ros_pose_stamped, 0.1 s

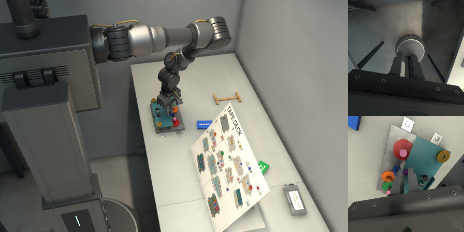R 212 -465 59, 0 0 -100, -54 84 0, 11. L 450 26 315, 0 0 -100, -34 -94 0, 19. Base. Camera -923 -213 1231, 68 -17 -72, -23 -97 1
right_pose: {position: {x: 0.2121, y: -0.4649, z: 0.0591}, orientation: {x: 0.283, y: -0.959, z: -0.002, w: 0.001}}
right_gripper: {position: 0.0109}
left_pose: {position: {x: 0.4501, y: 0.0261, z: 0.3149}, orientation: {x: -0.985, y: 0.172, z: 0.002, w: 0.001}}
left_gripper: {position: 0.0186}
base: {forward: 0.0000, left: 0.0000, turn_left: 0.000}

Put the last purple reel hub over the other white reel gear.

right_pose: {position: {x: 0.2122, y: -0.4651, z: 0.0539}, orientation: {x: 0.283, y: -0.959, z: -0.002, w: 0.001}}
right_gripper: {position: 0.0000}
